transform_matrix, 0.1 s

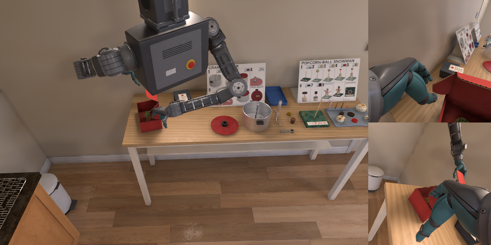R 134 44 160, 24 5 -97, 95 22 24, 96, tips 15 -12 123, 21 104 125, 4 106 125, -13 107 121. L 491 -18 228, -47 -20 -86, -37 93 -1, 35, tips 15 -22 124, 21 -72 125, 4 -73 125, -12 -73 122. Base. Camera -943 488 1221, 63 -36 -69, -54 -84 -6
right matrix: -0.225 0.945 0.236 0.134 0.974 0.220 0.049 0.044 -0.006 0.241 -0.970 0.160; gripper: 0.096; thumb: 0.015 -0.012 0.123; index: 0.021 0.104 0.125; middle: 0.004 0.106 0.125; ring: -0.013 0.107 0.121
left matrix: -0.799 -0.370 -0.474 0.491 -0.313 0.929 -0.197 -0.018 0.514 -0.008 -0.858 0.228; gripper: 0.035; thumb: 0.015 -0.022 0.124; index: 0.021 -0.072 0.125; middle: 0.004 -0.073 0.125; ring: -0.012 -0.073 0.122
base: 0.000 0.000 0.000

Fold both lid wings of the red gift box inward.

right matrix: -0.225 0.945 0.235 0.134 0.974 0.220 0.050 0.044 -0.005 0.241 -0.971 0.159; index: 0.021 0.106 0.124; middle: 0.004 0.106 0.126
left matrix: -0.777 -0.402 -0.484 0.487 -0.339 0.916 -0.216 -0.034 0.530 -0.004 -0.848 0.214; gripper: 0.030; thumb: 0.015 -0.026 0.124; index: 0.021 -0.068 0.125; middle: 0.004 -0.068 0.125; ring: -0.012 -0.067 0.122
